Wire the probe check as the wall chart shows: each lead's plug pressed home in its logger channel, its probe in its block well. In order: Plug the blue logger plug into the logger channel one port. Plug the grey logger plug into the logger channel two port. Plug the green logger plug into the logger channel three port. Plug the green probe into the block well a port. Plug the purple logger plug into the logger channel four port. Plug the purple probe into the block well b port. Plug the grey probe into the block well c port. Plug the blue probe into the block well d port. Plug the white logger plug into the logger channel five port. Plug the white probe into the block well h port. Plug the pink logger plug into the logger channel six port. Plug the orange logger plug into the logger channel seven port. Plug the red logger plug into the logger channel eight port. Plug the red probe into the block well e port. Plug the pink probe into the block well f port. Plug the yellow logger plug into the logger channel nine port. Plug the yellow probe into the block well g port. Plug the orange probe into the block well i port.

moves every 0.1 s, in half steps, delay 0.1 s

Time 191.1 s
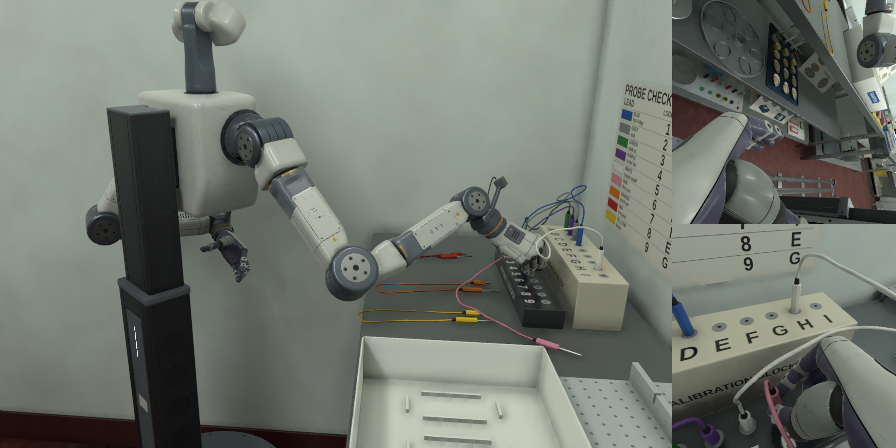C518 R616628561543582539570498428000t515537624i516560625m506545564r489543556l478542551e509618522 L426646612476504403413454520096t515512623i521394624m504394625r487393622l472396602e341628632

R498500501498498501500
R496500500494492500500
R491500499486484501500
R484500498477472501500
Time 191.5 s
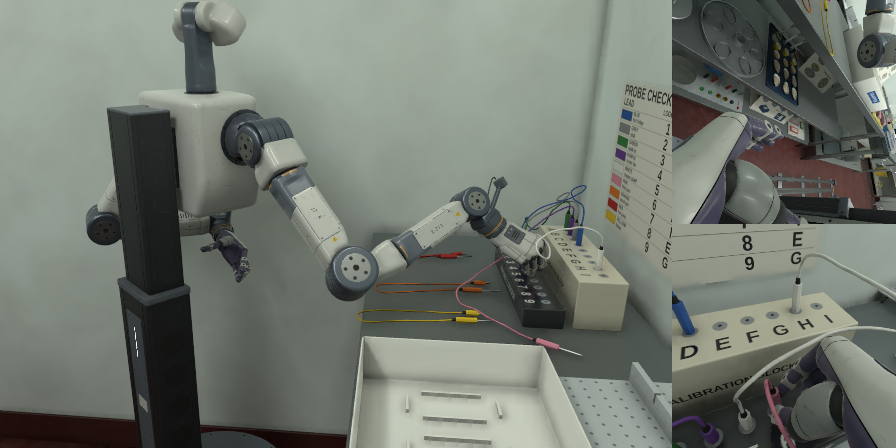C518 R616629561542582539571497430000t515537624i516559625m506544564r490542557l478541552e509618521 L426646612476503403413454520096t515512623i521394624m504394625r487393622l472396602e341628632

R477498496467462502500e492464447
R471500496460454501500e490454437
R469498497455452500500e492448436
R467500498454450499500
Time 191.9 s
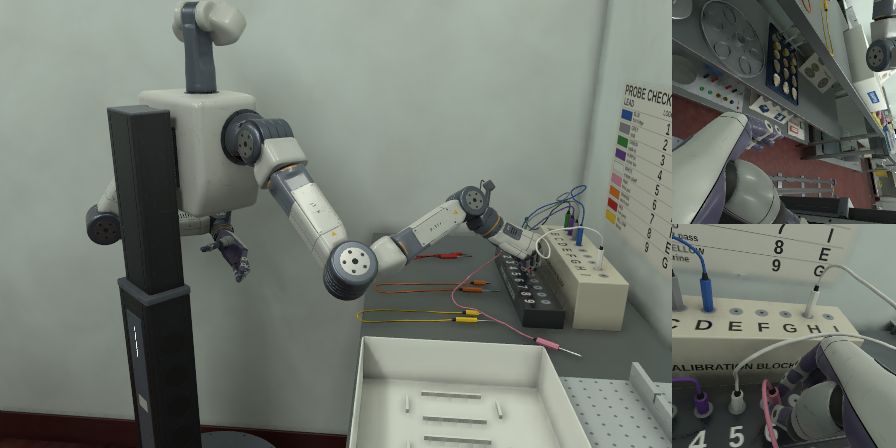C518 R612629560534589530585485449000t515537624i516559625m506544564r490542557l478541552e508612512 L426646612476503403413454520096t515512623i521394624m504394625r487393622l472396602e341628632

R467500498454450499500
R464502497452450497500
R464500497451452496500
R463500499450454494500
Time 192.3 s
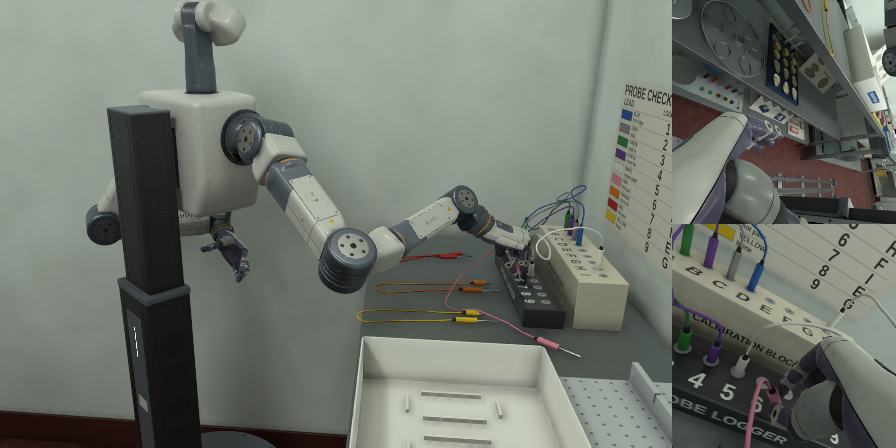C518 R605629558528595510595473486000t516537624i516559625m506544564r490542557l478541552e506602502 L426646612476503403413454520096t515512623i521394624m504394625r487393622l472396602e341628632

R463502499452454493500
R463504499450454492500e489450466
R463506497449456490500e490452469
R461506498447458491500
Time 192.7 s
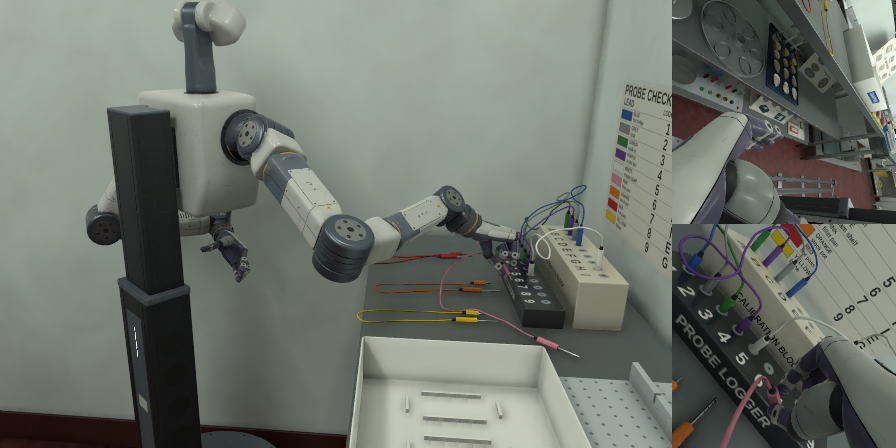C518 R599629557533594488592470525000t516537624i516559625m506544564r490542557l478541552e504593494 L426646612476503403413454520096t515512623i521394624m504394625r487393622l472396602e341628632

R460510496447460491500
R461510498446460489500
R462516496447462486500
R463520497447464486500
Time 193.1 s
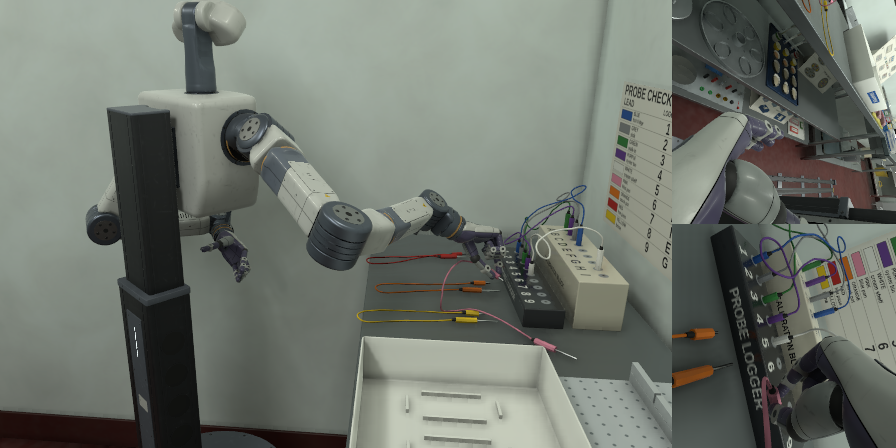C518 R592630556546582467579479558000t516537624i516559625m506544564r490542557l478541552e502586490 L426646612476503403413454520096t515512623i521394624m504394625r487393622l472396602e341628632

R466528496453468489500
R473536498460474492500e503484497
R480546497472482494500e506490500
R489550498483490496500
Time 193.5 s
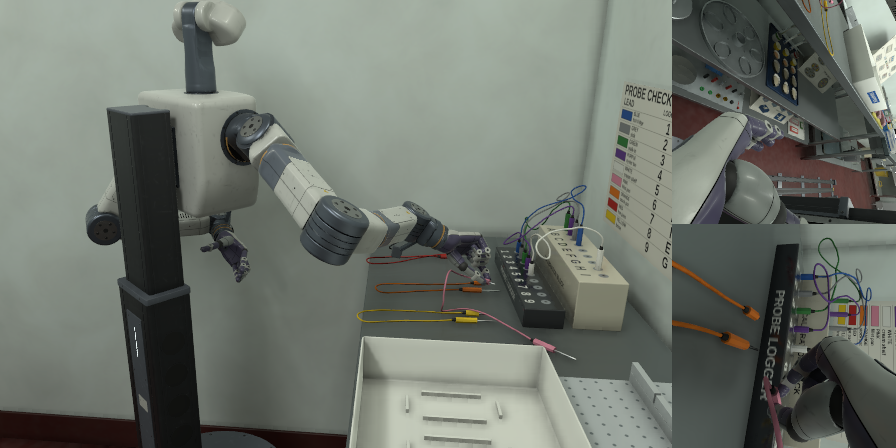C518 R586635555561565455562495578000t516537624i516559625m506544564r490542557l478541552e501583488 L426646612476504403413454520096t515512623i521394624m504394625r487393622l472396602e341628632

R495548498
R500540500
R500530500
R500520500
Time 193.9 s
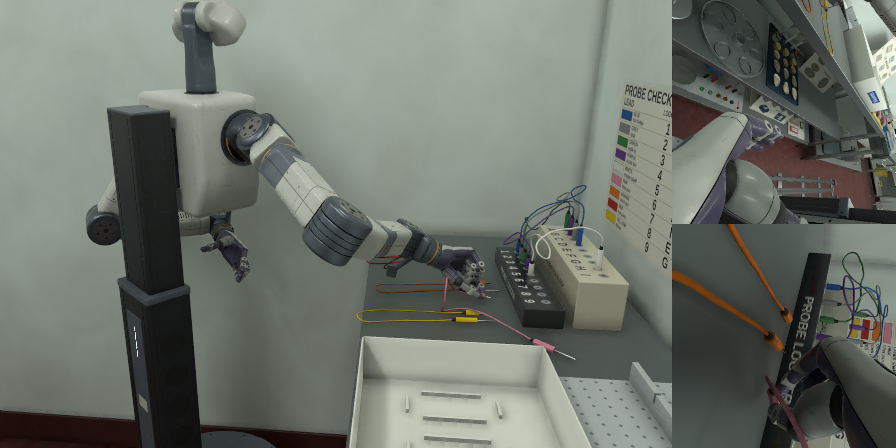C518 R584643554564561453559500581000t516537624i516559625m506544564r490542557l478541552e502584489 L426646612476504403413454520096t515512623i521394624m504394625r487393622l472396602e341628632

R500510500
hold
hold
R497500499t500506498m500500501r500500501l500500501
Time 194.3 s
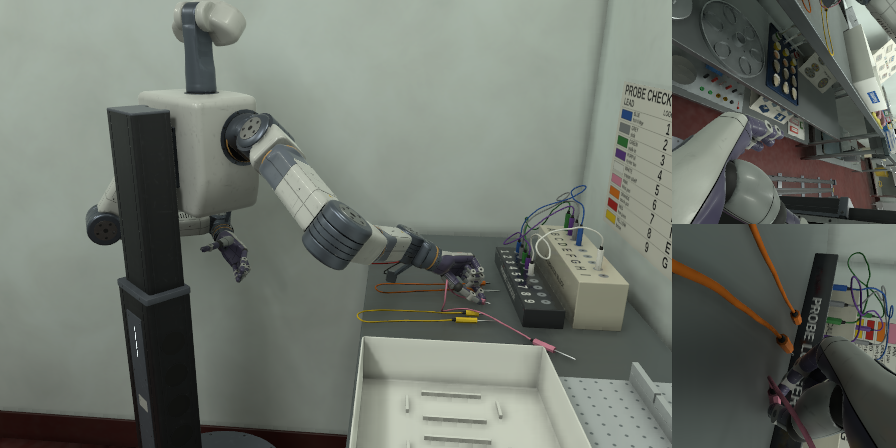C518 R584646554564561453559500581000t516537624i516559625m506544564r490542557l478541552e502586490 L426646612476504403413454520096t515512623i521394624m504394625r487393622l472396602e341628632

R496500500498500501500t500503499i500497499m500500502r500500502
Rt499497500i499502500m500500504r501497503l500499503
Rt500493500i499505500m500498506r500500505l501498506
Rt499492500i499505500m500499507r500499504
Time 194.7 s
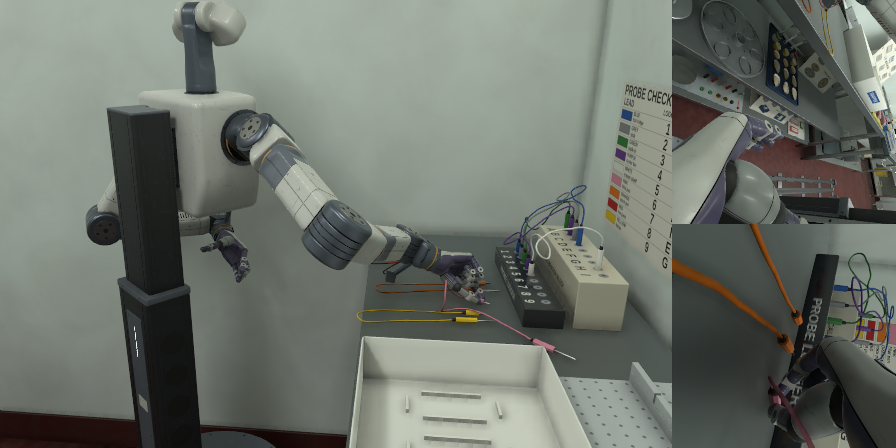C518 R584646554564561453559500581001t515536624i516560625m506544566r490541559l478541553e502585490 L426646612476504403413454520096t515512623i521394624m504394625r487393622l472396602e341628632

Rt500494500r500500503
Rr500500502l500500502
Rm500501502r500500502
Rr500500502
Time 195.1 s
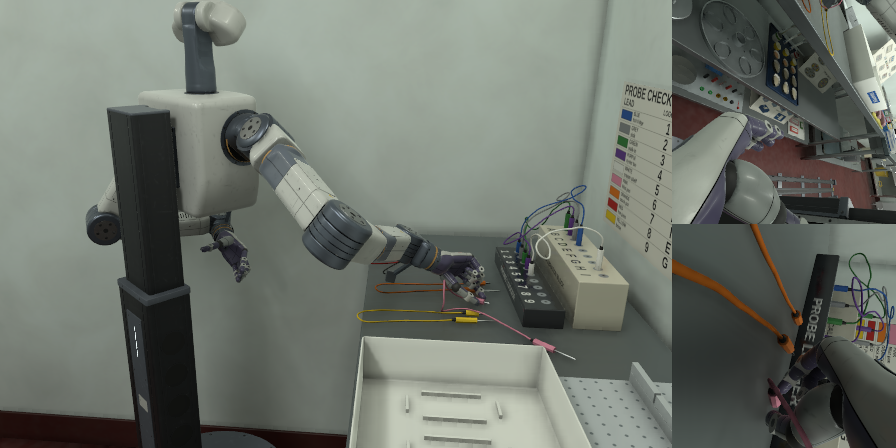C518 R584646554564561453559500581011t515529624i515565625m506543573r490540564l479539559e502585490 L426646612476504403413454520096t515512623i521394624m504394625r487393622l472396602e341628632

hold
Rr500500501
R499496498
R500488500
R496474500
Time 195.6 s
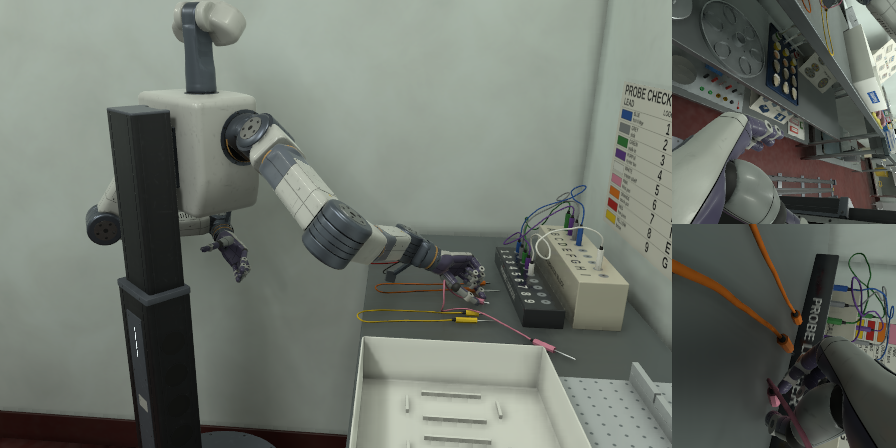C518 R584646554564561453559500581011t515528624i515565625m507544575r490540566l478539559e502585490 L426646612476504403413454520096t515512623i521394624m504394625r487393622l472396602e341628632

R492460501e496478491
R481446501e482486486
R469436503e459510484
R457436504500500500500e443532486
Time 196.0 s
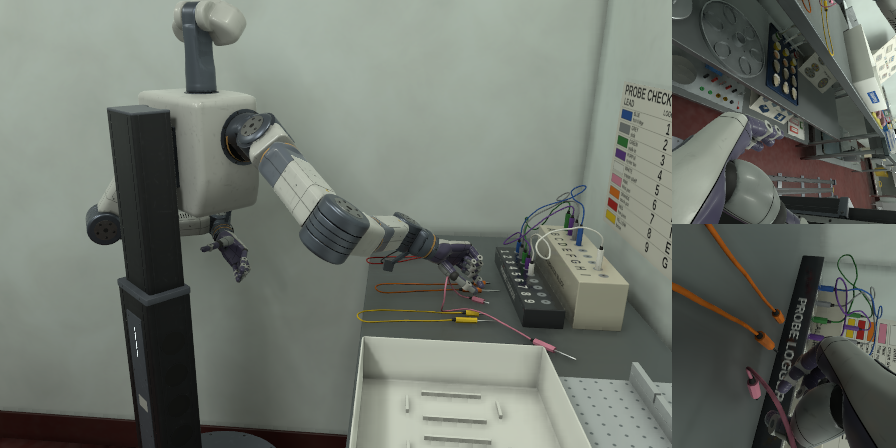C518 R581637554564561453559500581011t515528624i515565625m507544575r490540566l478539559e500582488 L426646612476503403413454520096t515512623i521394624m504394625r487393622l472396602e341628632

R453442506e444536490
R457458506e455532494
R467472504e465526499
R482484503e478518500
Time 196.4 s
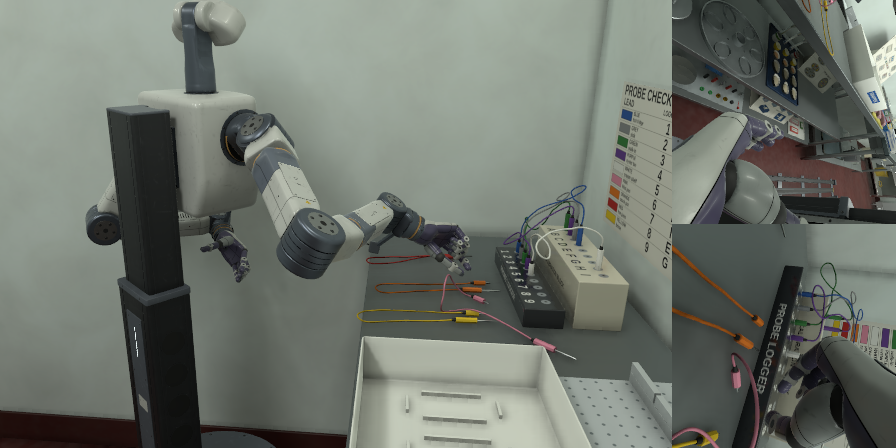C518 R573627555564561453559500581011t515528624i515565625m507544575r490540566l478539559e490588486 L426646612476504403413454520096t515512623i521394624m504394625r487393622l472396602e341628632

R492492501
hold
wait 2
Rt500499501i500502501
Rt500491502i499512502
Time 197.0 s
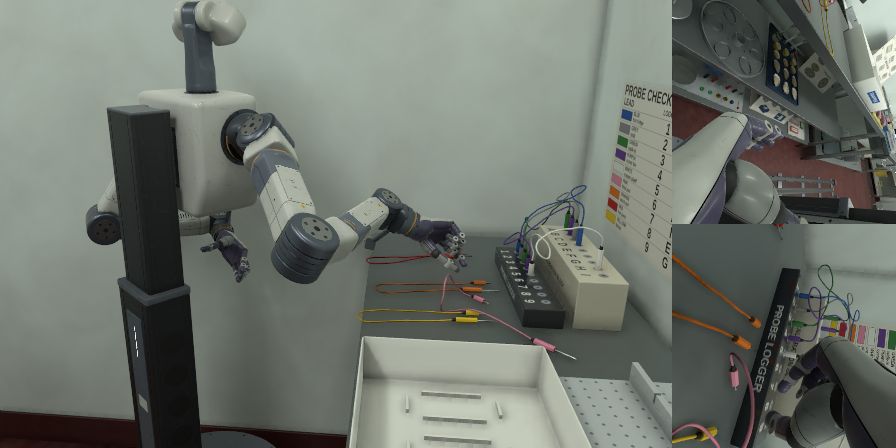C518 R571626555564561453559500581011t515528624i515565625m507544575r490540566l478539559e488590486 L426646612476504403413454520096t515512623i521394624m504394625r487393622l472396602e341628632

Rt500477502i499526501
Rt500467499i500533498
Rt500469497i501528496
Rt500480497
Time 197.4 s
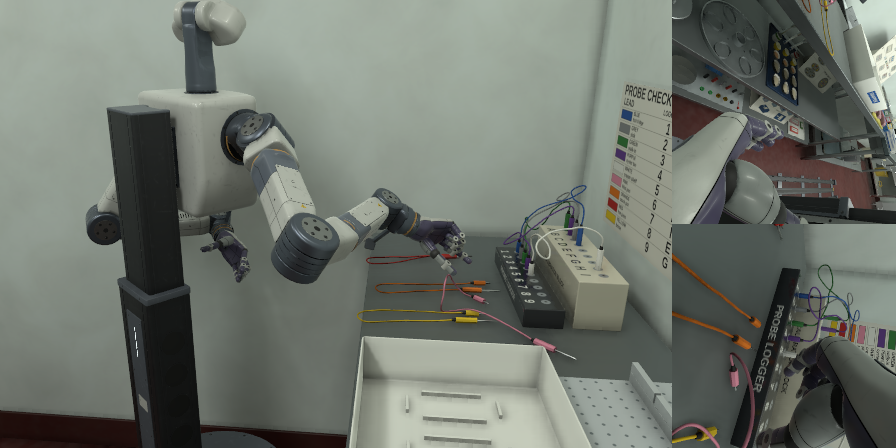C518 R571626555564561453559500581053t515502626i514595626m507544575r490540566l478539559e488590486 L426646612476504403413454520096t515512623i521394624m504394625r487393622l472396602e341628632

hold
hold
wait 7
R510506498499498498500t500512501i500485502
R521512498t501516500i500482497
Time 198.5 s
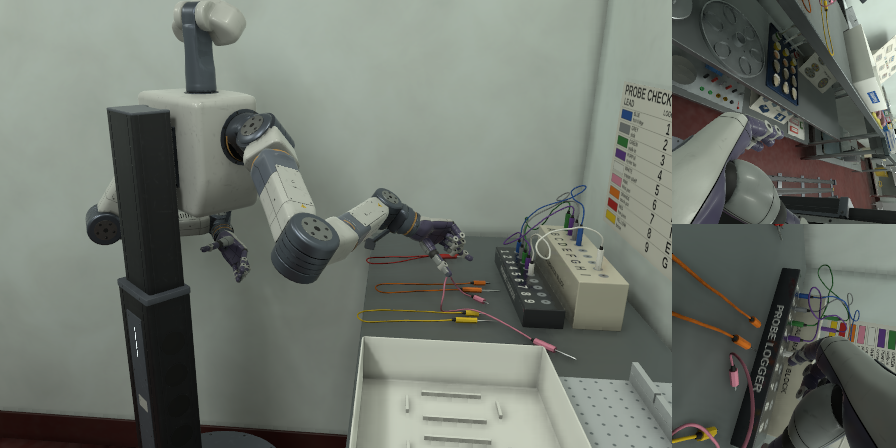C518 R571626555564561453559500581072t515488623i515605624m507544575r490540566l478539559e488590486 L426646612476504403413454520096t515512623i521394624m504394625r487393622l472396602e341628632

R536524499499496496500t500514499i500484495
R543532500499496496500t500510493i501486483
R545542500499496496500t500512486i501489486
R539542500499496496500t501511485i501490490
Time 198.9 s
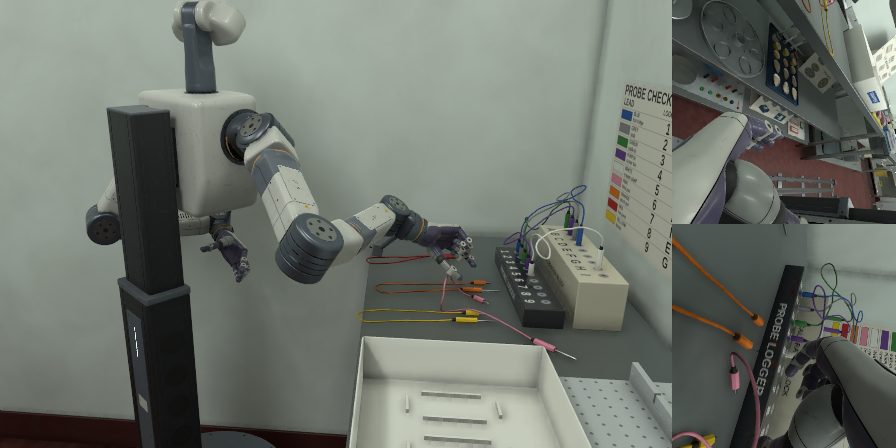C518 R577630555566559454557500582044t515505622i515583618m507544575r490540566l478539559e490591487 L426646612476504403413454520096t515512623i521394624m504394625r487393622l472396602e341628632

R523536499t501511489i501490498
R511526500t501511495i501489500
R502514499t501509498i501495500
Ri500499499
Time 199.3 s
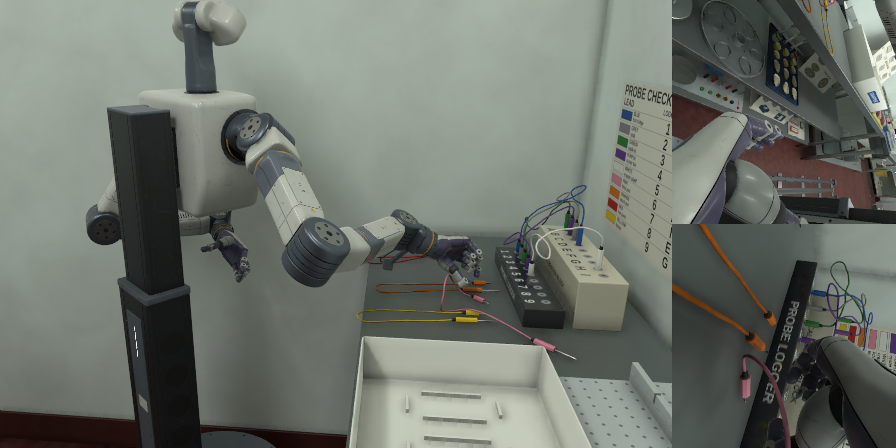C518 R583637555568558455556500583022t516520607i517569608m507544575r490540566l478539559e492594489 L426646612476504403413454520096t515512623i521394624m504394625r487393622l472396602e341628632

Rt500500499i501498498m500500499r500500499l501500499
Rt500498500i500498500r500500501l501500500
Rt500502500r500500501
Rr500500501
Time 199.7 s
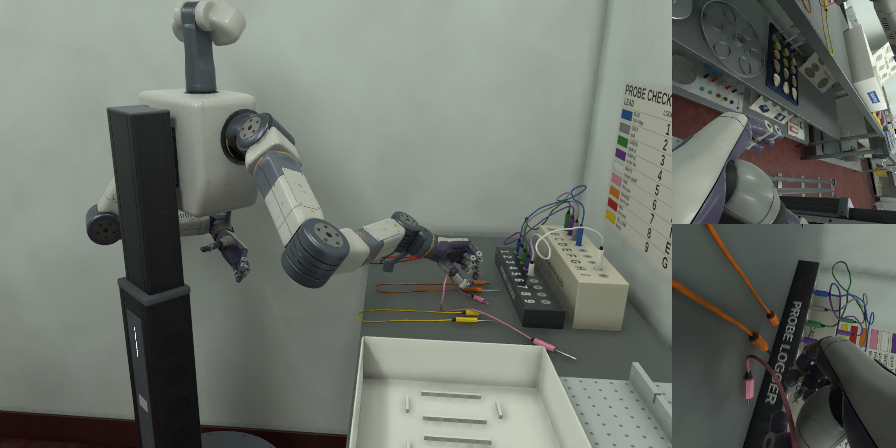C518 R583637555568558455556499583016t517524606i518566607m507544574r490540566l479539559e492594489 L426646612476504403413454520096t515512623i521394624m504394625r487393622l472396602e341628632

Rt500504500m500500501
R501498502500504500500t500501499i500497499m499500500r500500499
R501494504497510499500t500504499i501494498m500500498r500500497l500500498
R505490507497520499500t500501500i500499500m499500500r500500499l500501500e527516520
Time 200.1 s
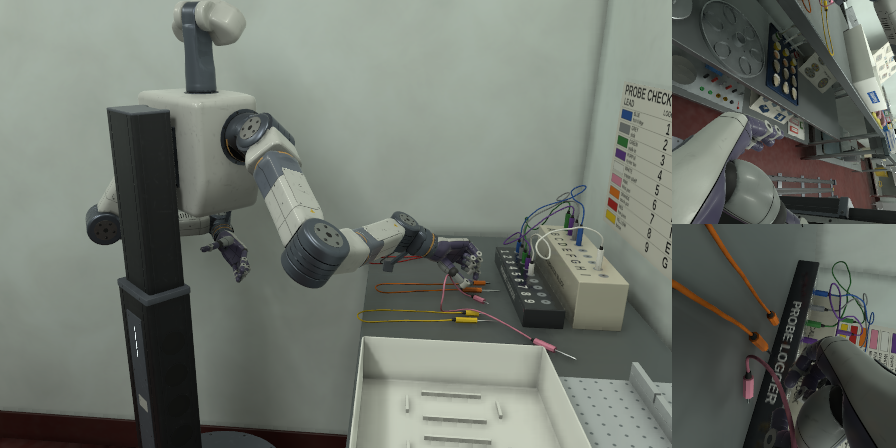C518 R583637555568558454556500583012t517527606i517565608m506544574r490540566l479539559e492594489 L426646612476504403413454520096t515512623i521394624m504394625r487393622l472396602e341628632

R508486510499530498500i500502501m500500501r500500501l500500501e540524532
R510490509500536500500
R510498509501534502500r500500501
R507506506499526503500
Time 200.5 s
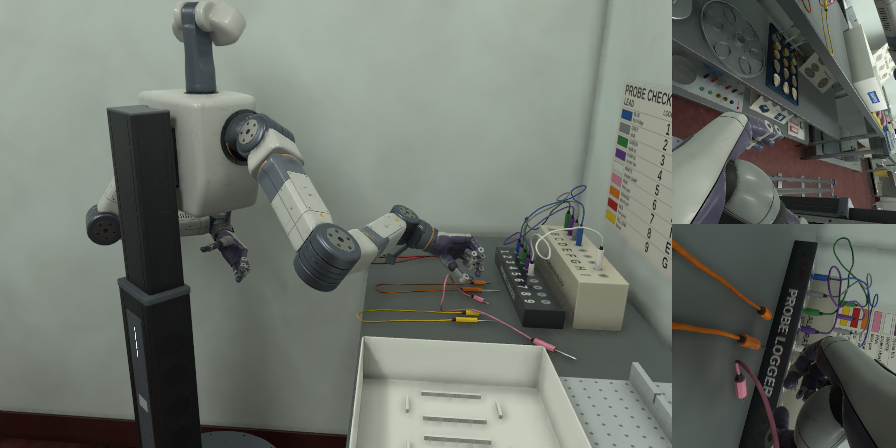C518 R583635556559557443569500572011t517528606i518565608m506544574r490540566l479539560e498598494 L426646612476504403413454520096t515512623i521394624m504394625r487393622l472396602e341628632

R501514504
R501514502500506500500
hold
hold
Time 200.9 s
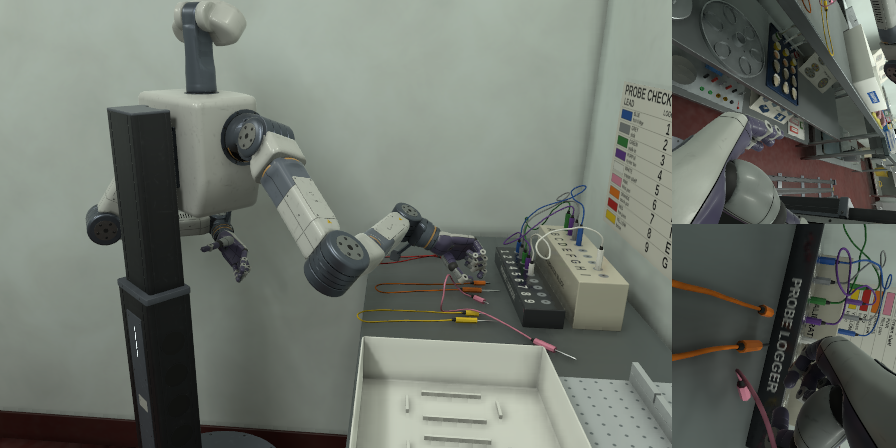C518 R584637557552557436578501563011t517528606i518565608m506544574r490540566l479539560e501603500 L426646612476504403413454520096t515512623i521394624m504394625r487393622l472396602e341628632

hold
R504512494
R506524489500502500500
R509534486500504500500
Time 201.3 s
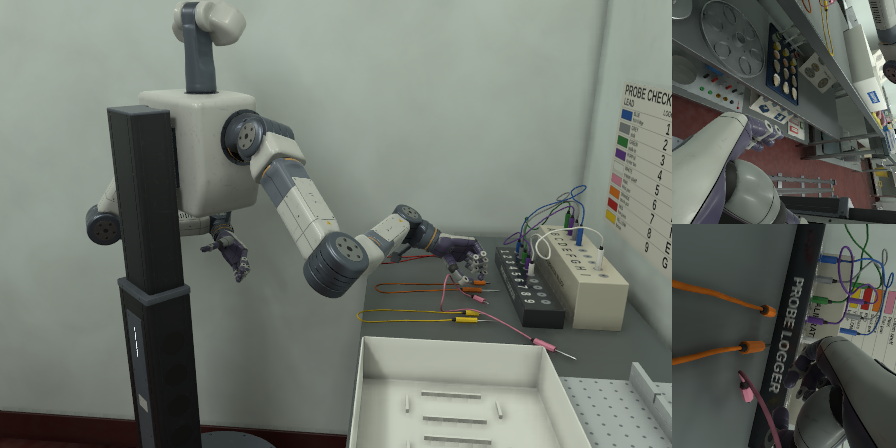C518 R585638556551557436578500563011t517528606i518565608m506544574r490540566l479539560e501604500 L426646612476504403413454520096t515512623i521394624m504394625r487393622l472396602e341628632

R510534487500504500500
R508532493
R503532497
R500528500
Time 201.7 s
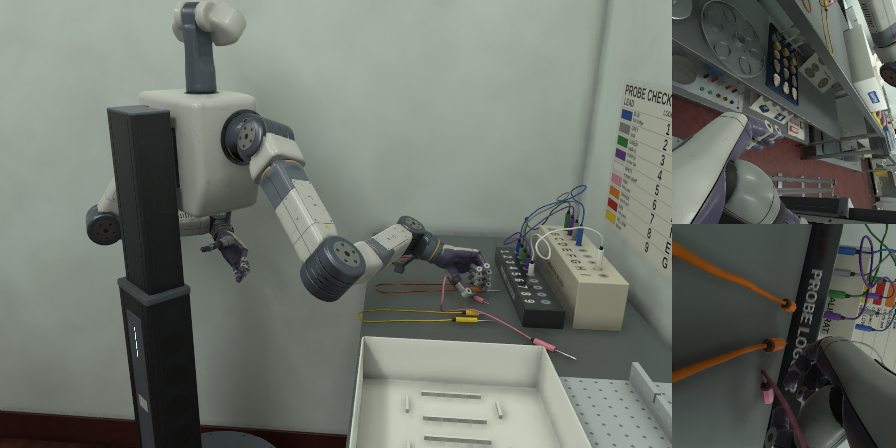C518 R586645554550557435579500561011t517528606i518565608m506544574r490540566l479539560e500606501 L426646612476504403413454520096t515512623i521394624m504394625r487393622l472396602e341628632

R500522500
R500518500
R500514500
R500510500
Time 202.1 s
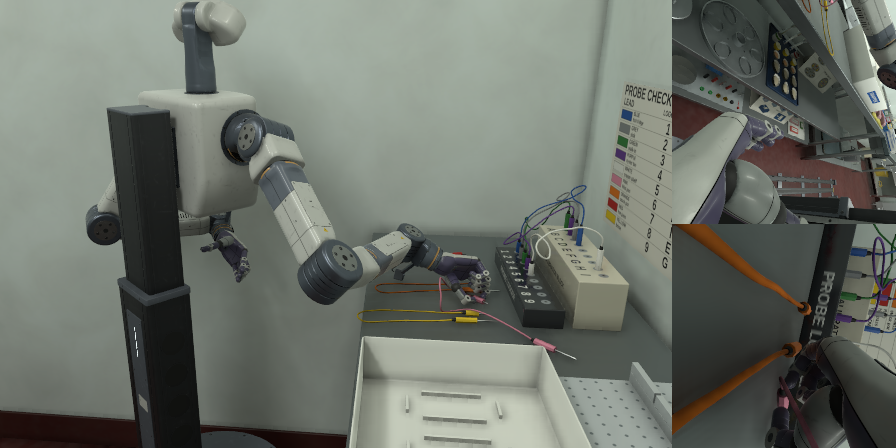C518 R586649554550557435579500561011t517528606i518565608m506544574r490540566l479539560e498608502 L426646612476504403413454520096t515512623i521394624m504394625r487393622l472396602e341628632

hold
Rt501500500
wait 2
R500504500t501505500i500495500
R500500500
hold
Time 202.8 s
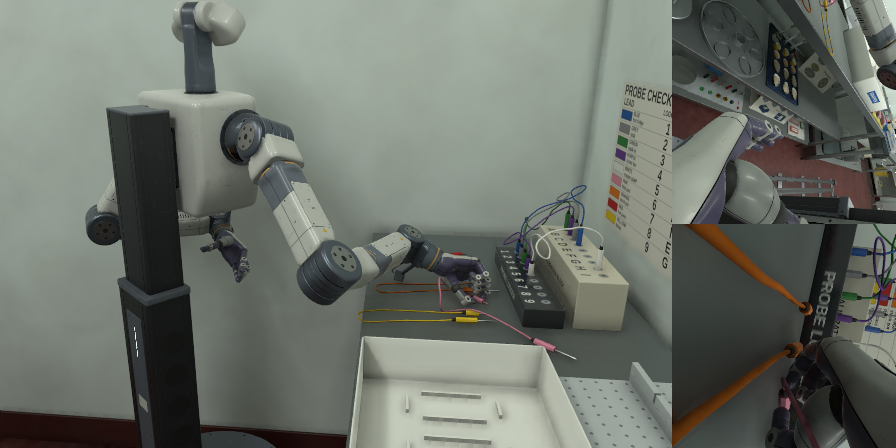C518 R586649554550557435579500561011t517529606i517565608m506544574r490540566l479539560e498609502 L426646612476504403413454520096t515512623i521394624m504394625r487393622l472396602e341628632

Ri501495500
Ri500495500
Rt500498500i501495500
Rt500501499i500496498
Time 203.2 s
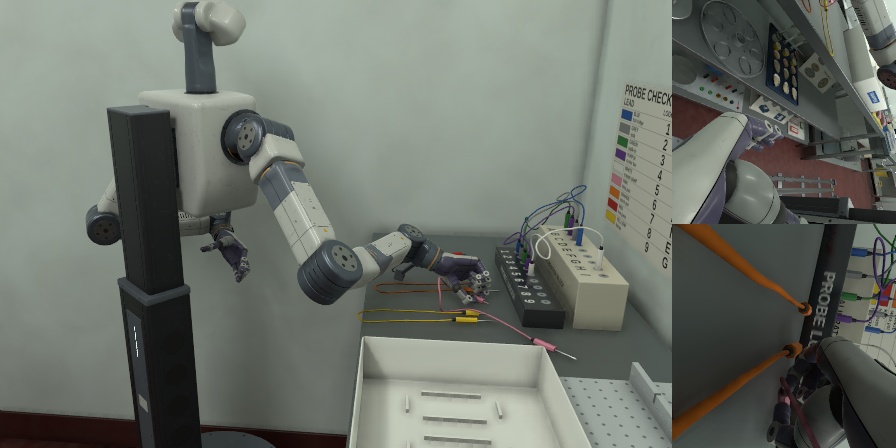C518 R586649554550557435579500561003t517533606i518559608m506544574r490540566l479539560e498609502 L426646612476504403413454520096t515512623i521394624m504394625r487393622l472396602e341628632

Rt501511495i502489494m500500498r500500497l500500498
R499502498t502519491i504483489m500500497
Rt502521488i504481487m500500497r500500497l501500497
Rt503521488m500500497r500500497l501501497
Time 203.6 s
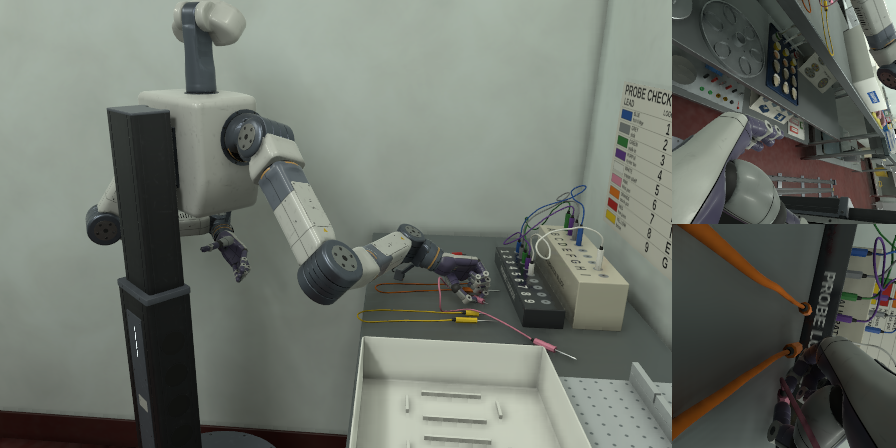C518 R586649554550557435579500561002t517534606i518557608m506544572r490540564l479539558e498609502 L426646612476504403413454520096t515512623i521394624m504394625r487393622l472396602e341628632

Rm500500497r500500497
Ri504480486m500500497r500500497l500500498
R500500500m500500497r500500497l500500498
R500494500
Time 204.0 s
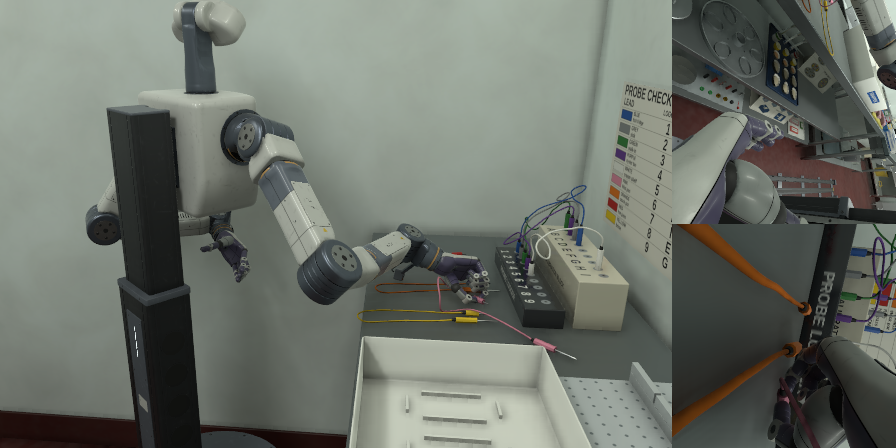C518 R586649554550557435579500561002t518534606i519557608m506544569r490540561l479540555e498609502 L426646612476504403413454520096t515512623i521394624m504394625r487393622l472396602e341628632

R500482500m500500497r500501497l500501498e509486494
R500462500502502499500t502517490i504483489m500500497l500501498
R500440500508506499500t501513493i502487492m500500497r500501497l500501498
R504422500519512499500t500511495i502489494m500500497l500501498
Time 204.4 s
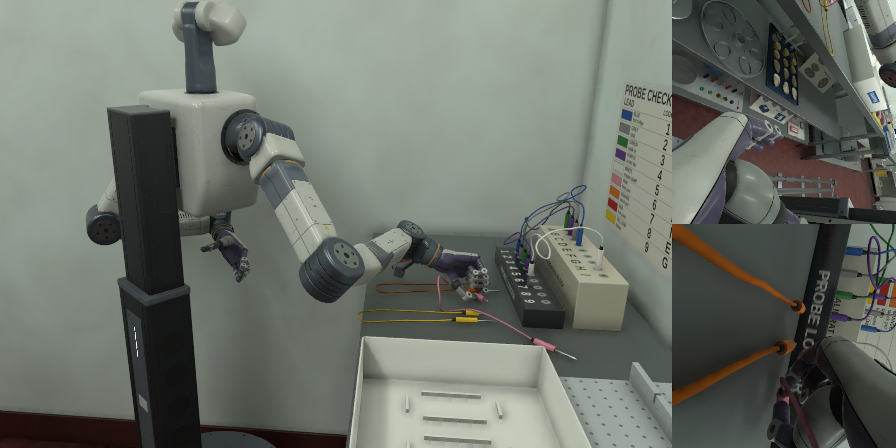C518 R586646554550557435579500561002t518534607i518557608m506544565r490541558l479540553e499607501 L426646612476504403413454520096t515512623i521394624m504394625r487393622l472396602e341628632

R513414499529520497500m500501498r499501499
R523412498542528497500r499502499l500501499
R528420495550534496500e513518523
R532430494554536496500
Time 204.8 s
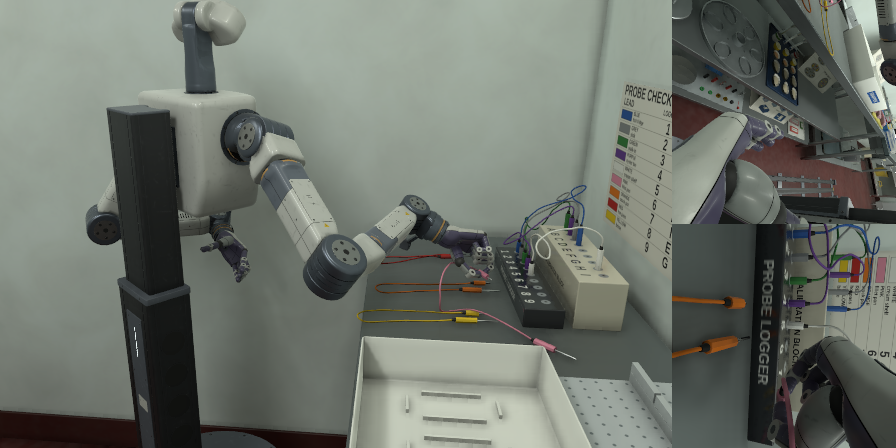C518 R588631554543568441586489550002t518534607i518557609m506544562r490542556l478542551e501606502 L426646612476504403413454520096t515512623i521394624m504394625r487393622l472396602e341628632

R532446494556538495500
R534458493556538495500
R532470494556538495500
R531478492554538496500
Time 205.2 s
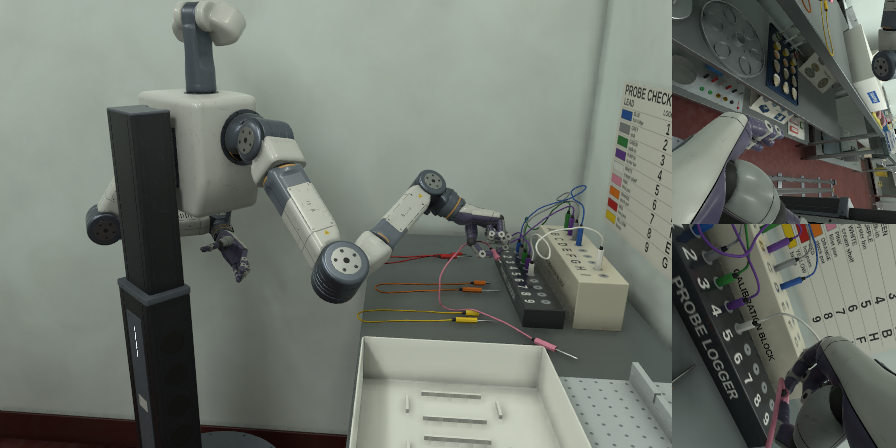C518 R593620554533586460594474521002t518534607i518557609m506545562r490543555l478542551e503612508 L426646612476504403413454520096t515512623i521394624m504394625r487393622l472396602e341628632

R532484494556538495500
R531488492555538493500
R531492492555538493500
R529494491555538493500
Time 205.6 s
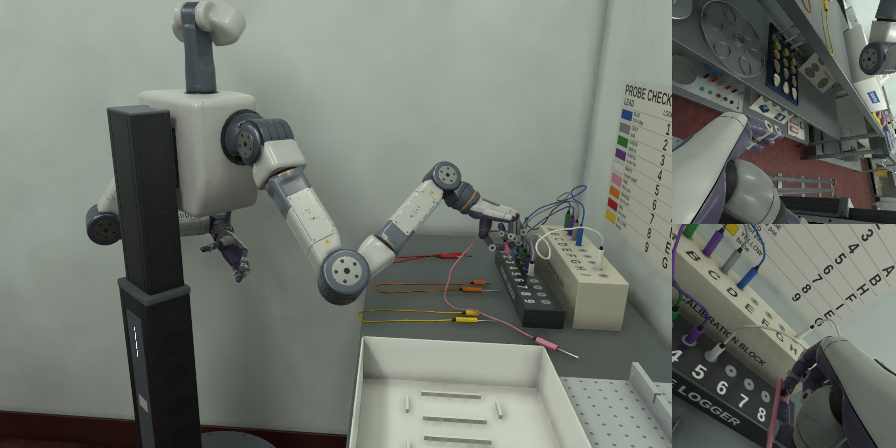C518 R599617554528595487594470486002t518534607i518557609m506545562r490543555l478542551e505619519 L426646612476504403413454520096t515512623i521394624m504394625r487393622l472396602e341628632

R529494493556538495500
R529494493556538495500e510520554
R529496493554538496500
R528498494552536495500
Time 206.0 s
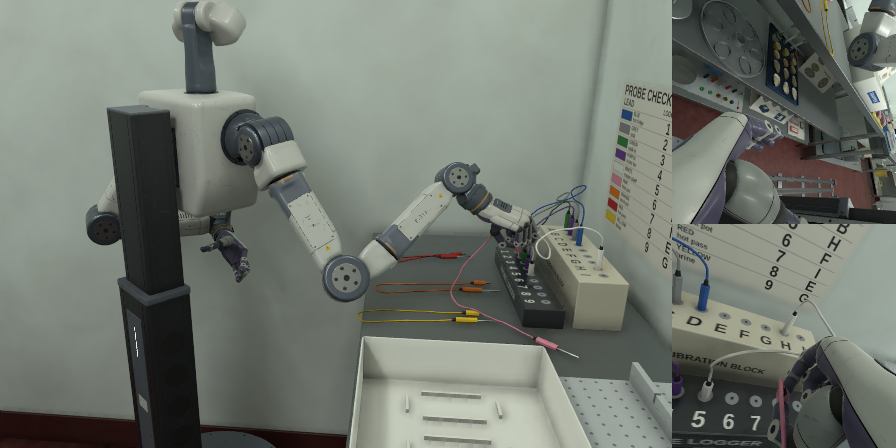C518 R605616553531594516586479453002t518534607i518557609m506545562r490543555l478542551e507624530 L426646612476504403413454520096t515512623i521394624m504394625r487393622l472396602e341628632

R524508495545532495500
R521524498537526496500
R518542502525518499500
R514552503514510499500
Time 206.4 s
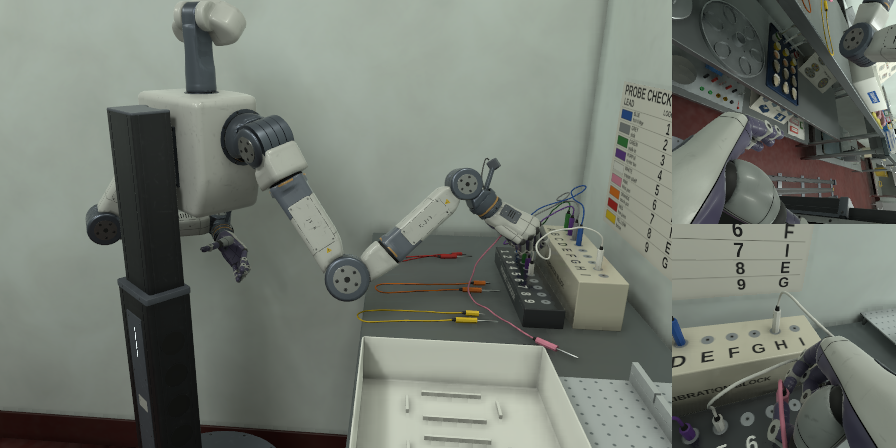C518 R610617553539585536573495432002t518534607i518557609m506545562r490543555l478542551e507627540 L426646612476504403413454520096t515512623i521394624m504394625r487393622l472396602e341628632

R508552503
R503542503
R501526502
hold
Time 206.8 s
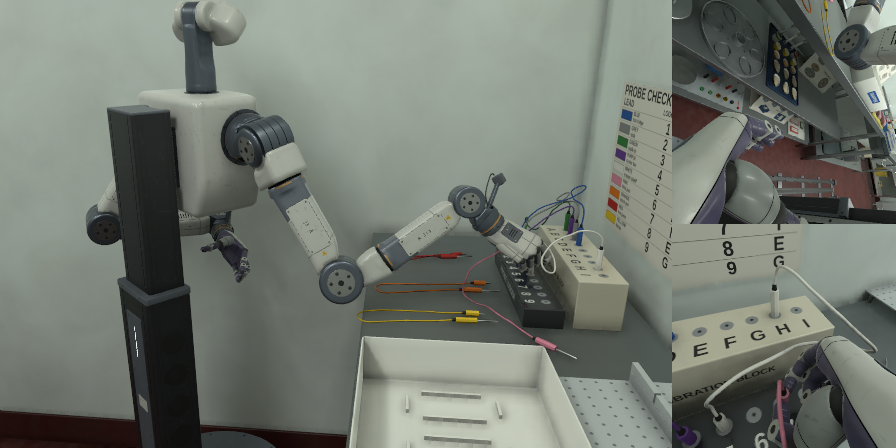C518 R612626554541582540570500428002t518534607i518557609m506545562r490543555l478542551e504630543 L426646612476504403413454520096t515512623i521394624m504394625r487393622l472396602e341628632

R500504500500500500500
hold
hold
hold
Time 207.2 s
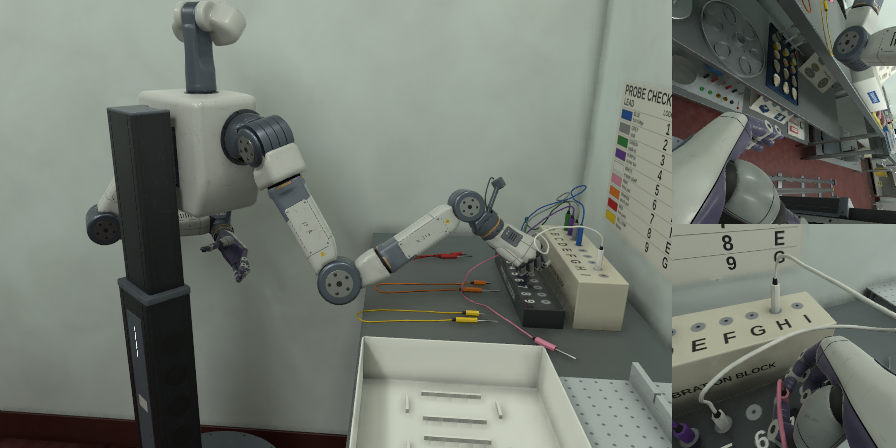C518 R612628554541582540570500428002t518534607i518557609m506545562r490543555l478542551e503630543 L426646612476504403413454520096t515512623i521394624m504394625r487393622l472396602e341628632

hold
hold
hold
hold
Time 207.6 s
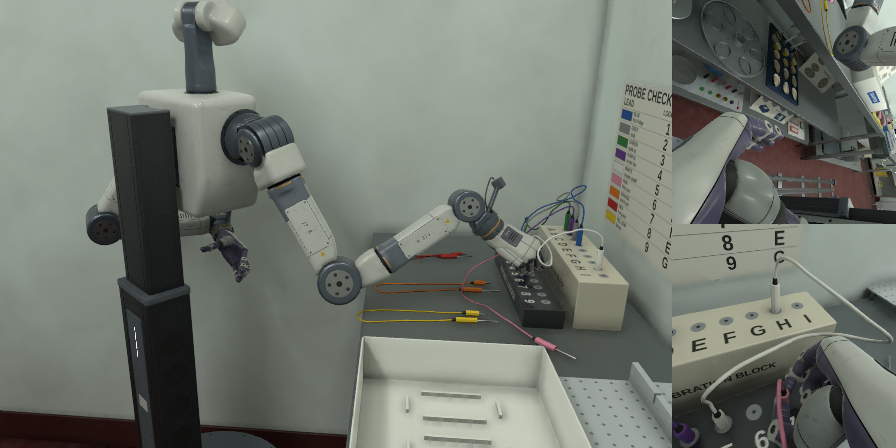C518 R612628554541582540570500428002t518534607i518557609m506545562r490543555l478542551e503630543 L426646612476504403413454520096t515512623i521394624m504394625r487393622l472396602e341628632

hold
hold
hold
hold
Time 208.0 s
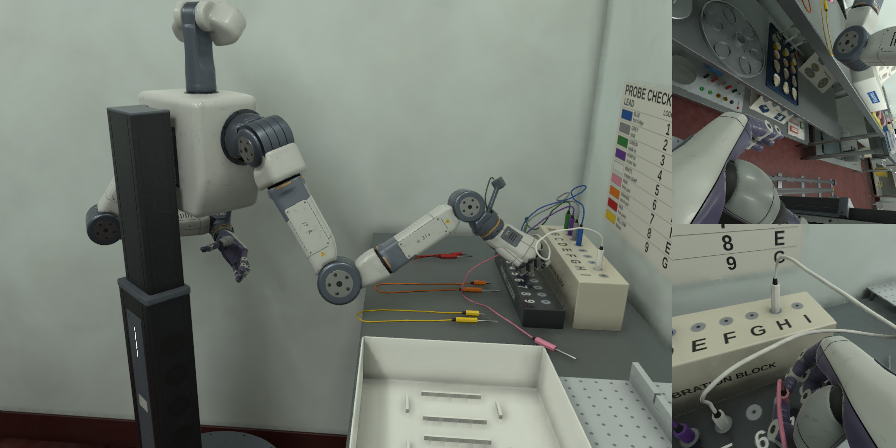C518 R612628554541582540570500428002t518534607i518557609m506545562r490543555l478542551e503630543 L426646612476504403413454520096t515512623i521394624m504394625r487393622l472396602e341628632

hold
hold
hold
R505502507
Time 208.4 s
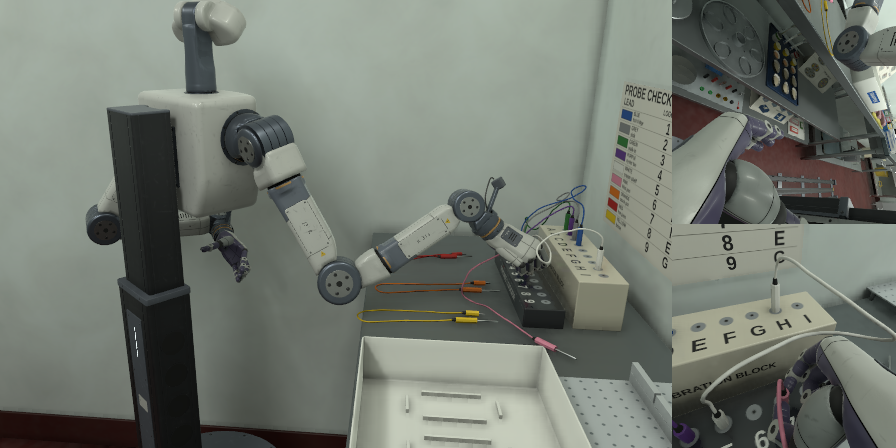C518 R612628554541582540570500428002t518534607i518557609m506545562r490543555l478542551e503630543 L426646612476504403413454520096t515512623i521394624m504394625r487393622l472396602e341628632

R512506515499500498500
R521512526
R528514532499500496500
R525514531
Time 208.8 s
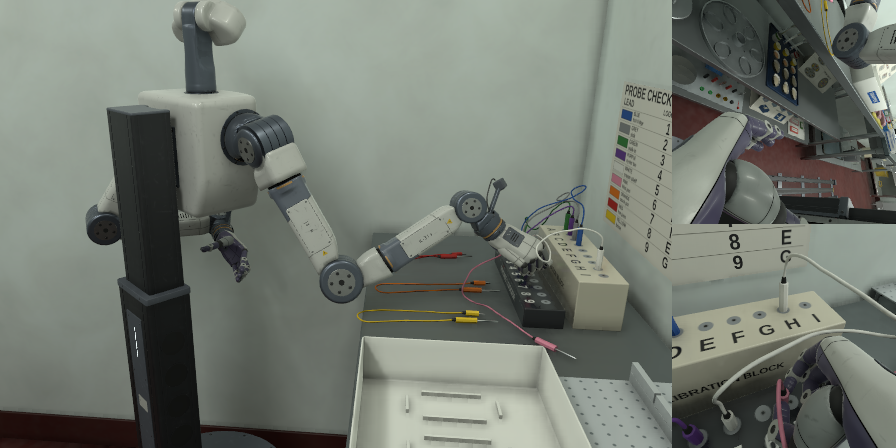C518 R615629558542582539570499429002t518534607i518557609m506545562r490543555l478542551e504630545 L426646612476504403413454520096t515512623i521394624m504394625r487393622l472396602e341628632

R518510523
R509508512
R504510505
R501514502
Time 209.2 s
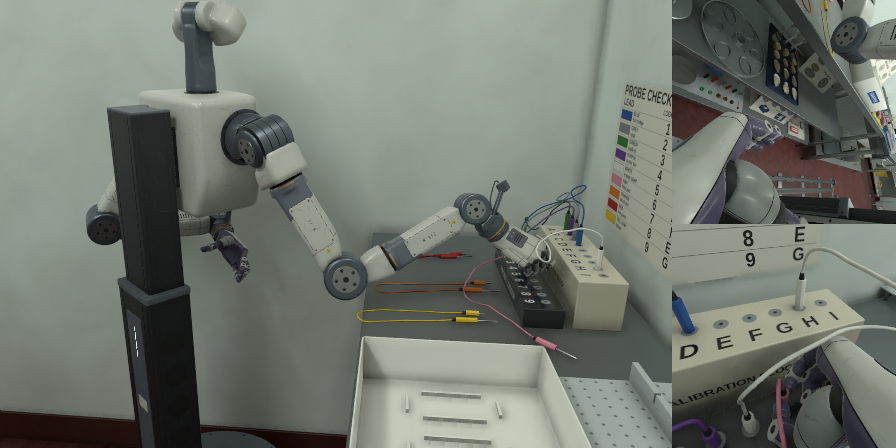C518 R618631561543582539570498428002t518534607i518557609m506545562r490543555l478542551e506630548 L426646612476503403413454520096t515512623i521394624m504394625r487393622l472396602e341628632

R500514500
R499512498
R499510498
R500512500e495502493
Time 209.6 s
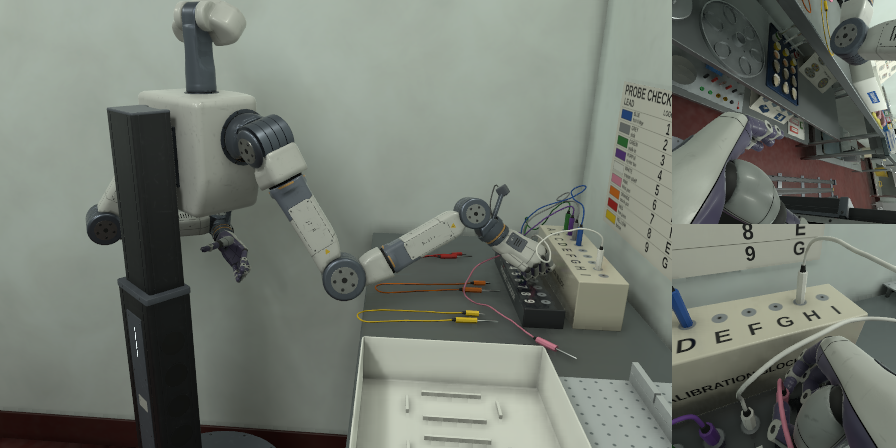C518 R618633561543582539570498428002t518534607i518557609m506545562r490543555l478542551e505630548 L426646612476504403413454520096t515512623i521394624m504394625r487393622l472396602e341628632

R500512500
R500512500498502501500t501512494i502488493
Rt502514492i503486491
Rt502516491i504484490
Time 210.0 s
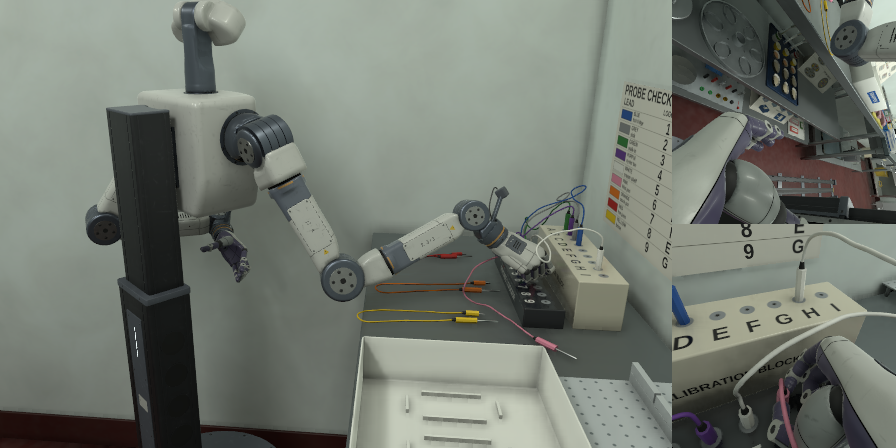C518 R618634561543582538569497428002t518534607i518557609m506545562r490543555l478542551e505631547 L426646612476504403413454520096t515512623i521394624m504394625r487393622l472396602e341628632

Rt502518490i504483489
Rt502520488i504481487
R501510502t502522486i505480485
R501514502
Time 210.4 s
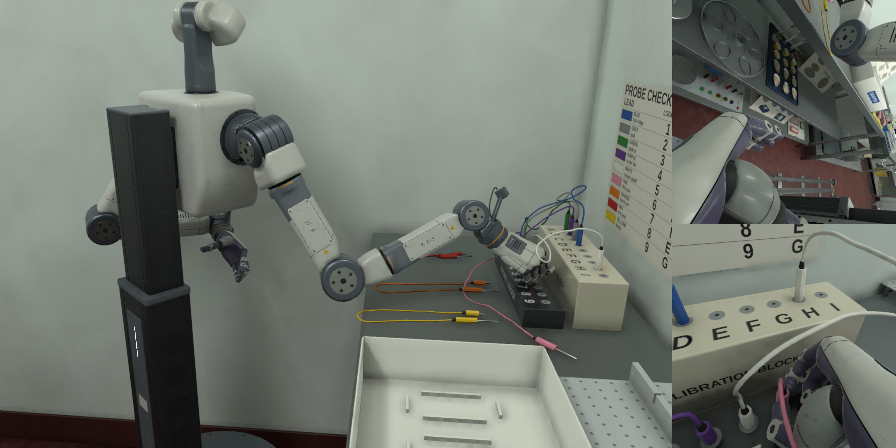C518 R618635561543582538569497428002t518534607i519557609m506545562r490543555l478542551e505631548 L426646612476504403413454520096t515512623i521394624m504394625r487393622l472396602e341628632

R501518502
R501522502
R501524502
R501530502
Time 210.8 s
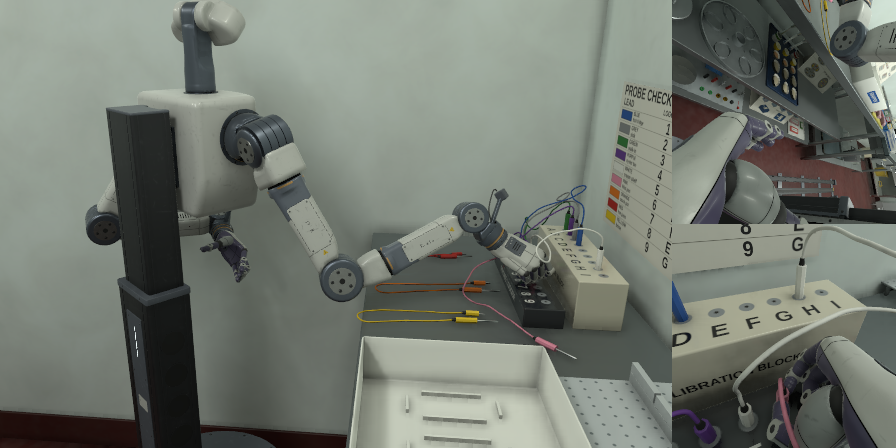C518 R618636561544581538569496428002t518534607i518557608m506545562r490543555l478542551e504631548 L426646612476504403413454520096t515512623i521394624m504394625r487393622l472396602e341628632

R503532501
hold
hold
hold
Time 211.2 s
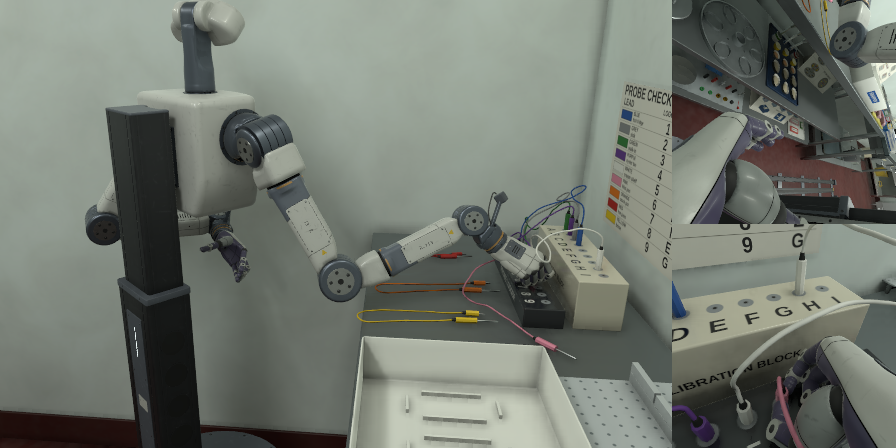C518 R618637561544581538569496428002t519534607i518557608m506545562r490543555l478542551e504631548 L426646612476504403413455520096t515512623i521394624m504394625r487393622l472396602e341628632

R501510502t501520488i504482488m500500501r500500501l500500501
R501500502t500510494i502492494m500499505r500498503l501498504
R501498502t499499499i500504499m500499509r500498506l501498506
Rt499495500i499508499m500500508r500498509
Rt498493501i498509500m500500506
